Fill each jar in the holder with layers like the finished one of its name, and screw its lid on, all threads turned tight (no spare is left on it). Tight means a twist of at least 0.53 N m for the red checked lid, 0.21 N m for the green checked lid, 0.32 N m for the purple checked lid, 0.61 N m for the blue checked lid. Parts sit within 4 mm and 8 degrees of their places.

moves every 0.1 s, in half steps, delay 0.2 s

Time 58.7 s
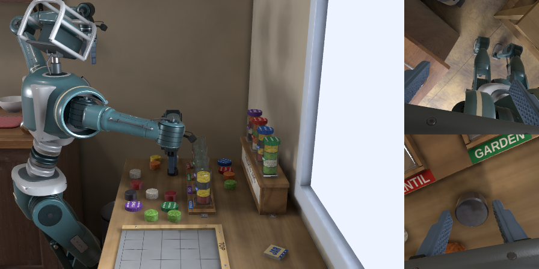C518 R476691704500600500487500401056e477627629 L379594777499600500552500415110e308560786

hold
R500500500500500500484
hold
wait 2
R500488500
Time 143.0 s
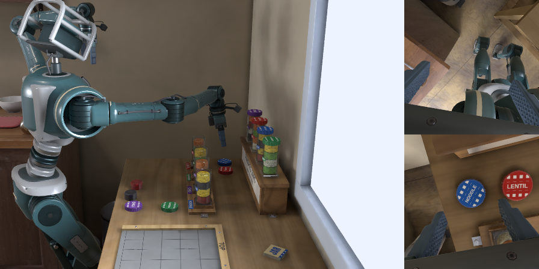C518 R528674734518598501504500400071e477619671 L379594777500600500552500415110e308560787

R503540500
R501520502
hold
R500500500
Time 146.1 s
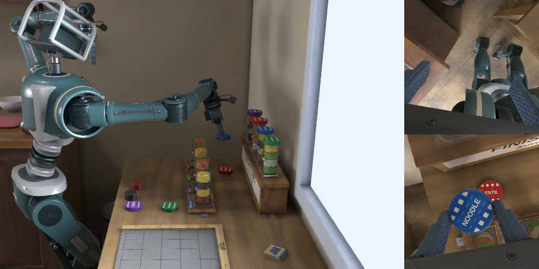C518 R526659719531595501502500400058e480613652 L379594777499600500552500415110e308560787

R476472396499502496500
R475484392500504497500
R475490392500504497500
R475496392499502496500
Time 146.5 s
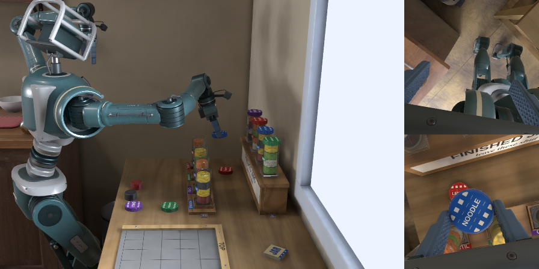C518 R521651698535594500501500400058e478610631 L379594777499600500552500415110e308560787

R475502392499502496500
R475504392499502496500
R475504392499502496500
R476504394499502496500
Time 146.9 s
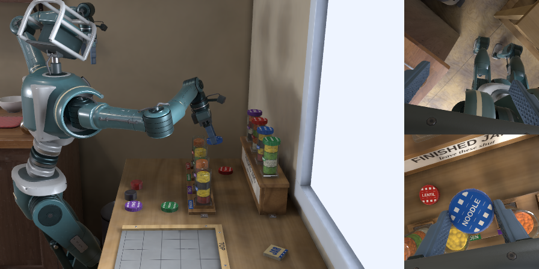C518 R515650676538593500499500400058e469611609 L379594777499600500552500415110e308560787

R476504394499502496500
R475504392499502496500
R475504395501504494500
R478504405
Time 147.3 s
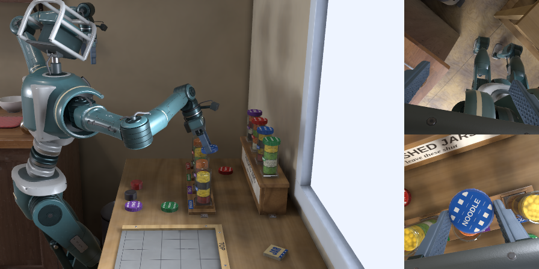C518 R510651653541591499498500400058e455614591 L379594777499600500552500415110e308560787

R482504417500502497500
R488504440e443512471
R492506461e463512483 Le502502499
R496504483499500498500
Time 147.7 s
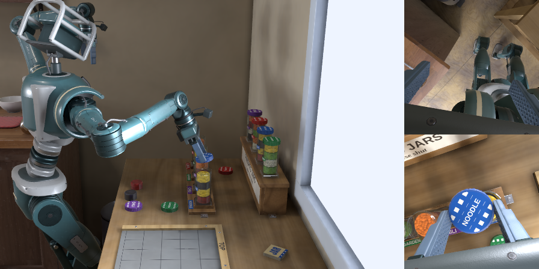C518 R506651634544590498496500400058e436616578 L379594777499600500552500415110e308560787

hold
hold
hold
R500516500
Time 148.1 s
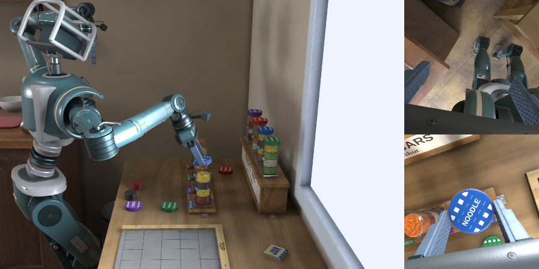C518 R505652630545590498496500400058e431618576 L379594777499600500552500415110e309560786

R499530498
R499532498
R500522500501500502500
R506512501
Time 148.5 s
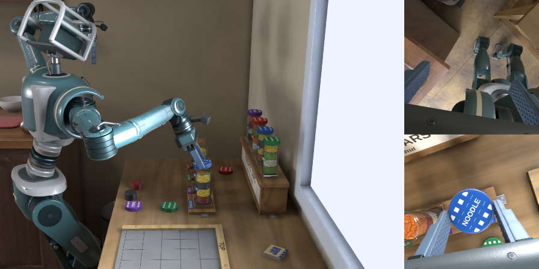C518 R505656630544590498496500400058e431618576 L379594777499600500552500415110e309560786

R510504500501500504500
R507502499500500513500
R504502499501500520500
R501504502500500526500
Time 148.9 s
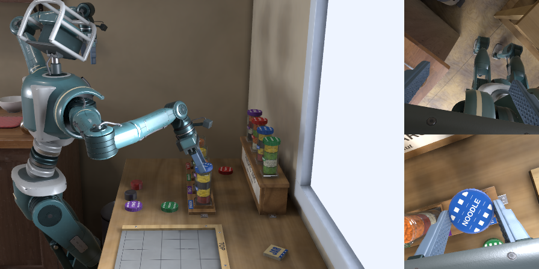C518 R506658630542591498496500400058e431617576 L379594777500600500552500415110e309560786

R500504500500500526500
R498502501501500517500
hold
R500500500
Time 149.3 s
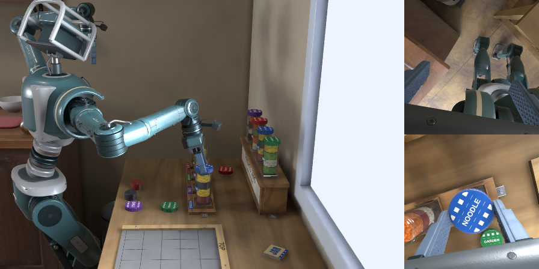C518 R506659630526597499496500400058e438617579 L379594777500600500552500415110e309560786

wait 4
R502502499
hold
hold
hold
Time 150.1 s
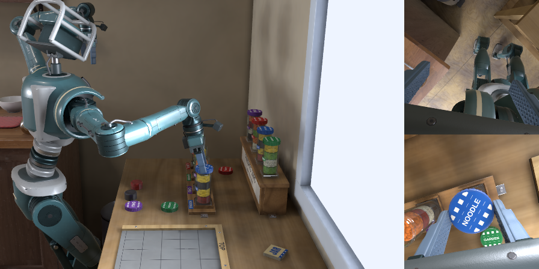C518 R506659630525597499496500400058e438617579 L379594777500600500552500415110e309560786

R500504500
R500508500
hold
hold
R500502500500500500510
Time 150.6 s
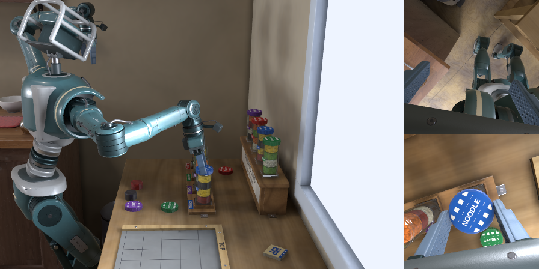C518 R506660630525597499496500400058e438617579 L379594777500600500552500415110e309560786

R500502500500500500509
hold
hold
hold
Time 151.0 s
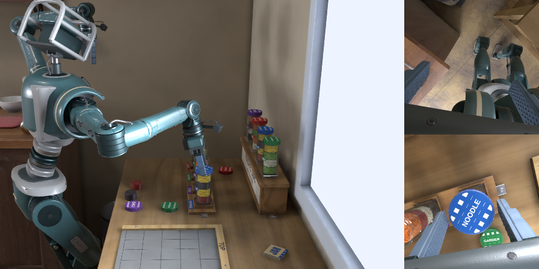C518 R506660630525597499496500400067e438617579 L379594777499600500552500415110e309560786

R500500500501500504500
R500500500502500512500
R503500500501500520500
R503500500500500523500
R502502499500500523500
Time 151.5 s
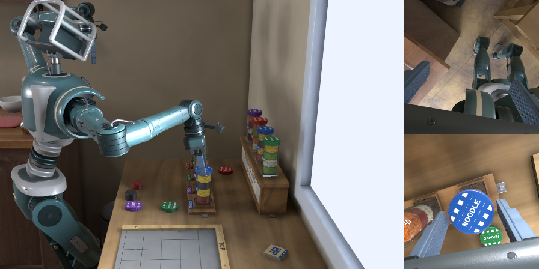C518 R506660630519598500496500400067e439616580 L379594777500600500552500415110e309560786

R502500499501500520500
R500500500500500516500
R500500500500500510500
R500500500499500506500
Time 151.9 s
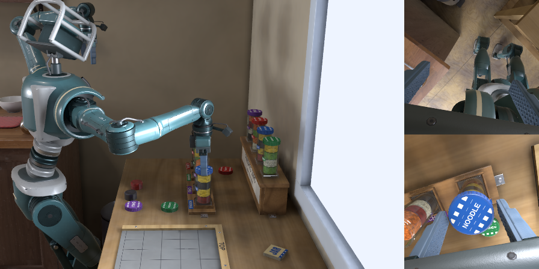C518 R506661630504600500496500400067e445616583 L379594777500600500552500415110e309560786

R500500500
hold
hold
R500500500500500500460
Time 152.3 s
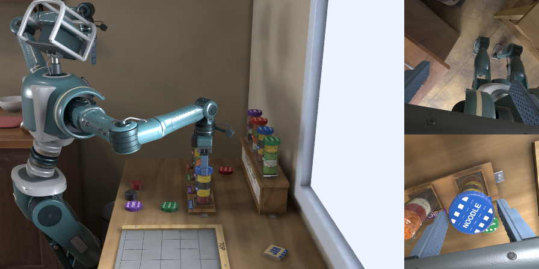C518 R506661630500600500496500400067e447616585 L379594777500600500552500415110e309560786

R500500500500500500460
R500500500500500500460
R500500500500500500490
R500500500500524500490
R500500500500568500490
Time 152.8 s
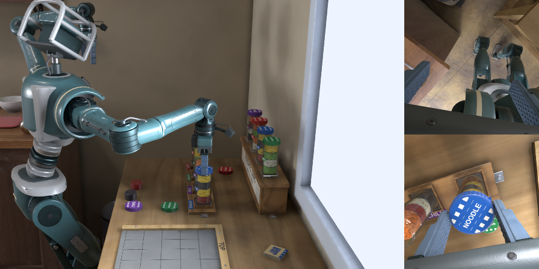C518 R506661630500600500496500400058e447616585 L379594777499600500552500415110e309560786

R500500500501600502500
R500500500501612502500
R500500500503614500500
R500500500503614500500
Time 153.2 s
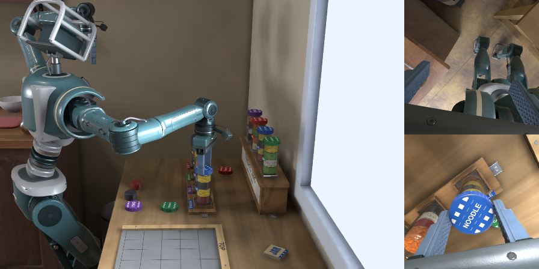C518 R506661630500600500456500410058e447616585 L379594777499600500552500415110e309560786

R500500500503614500500
R501500502503614500500
R501500502503616500500
R501502502501616502500
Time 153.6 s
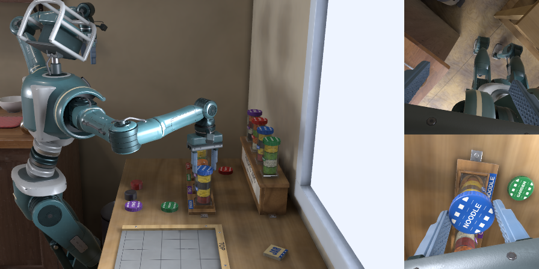C518 R506661630500600500405500470058e447616585 L379594777500600500552500415110e309560786

R501502502500614500500
R501502502500614500500
R500502500502614499500
R501502502503614500500
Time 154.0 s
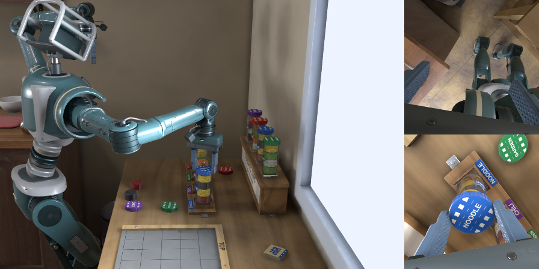C518 R506661630499600500413500550058e447616585 L379594777500600500552500415110e309560786

R501502502503614500500
R501502502501614502500
R501502502503614500500
R501502502503614500500
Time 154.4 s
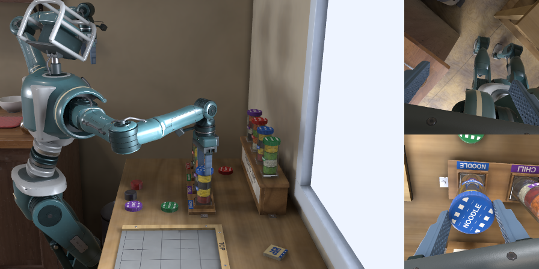C518 R506661630500600499477501597058e447616585 L379594777500600500552500415110e309560786

R501502502503614500500
R501502502503616500500
R501502502504590499500
R501502502504546499500
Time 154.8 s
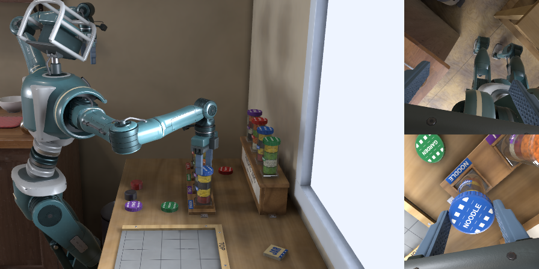C518 R506661630500600499555501583058e447616585 L379594777500600500552500415110e309560786

hold
hold
R504502502502500499510
R503502500502500499509
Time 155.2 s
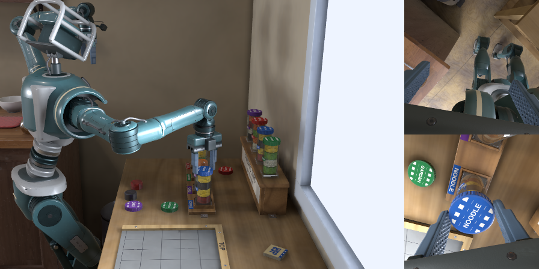C518 R506661630499600499584501554058e447616585 L379594777500600500552500415110e309560786

hold
hold
R500500500502492499500
R500500500502458499500
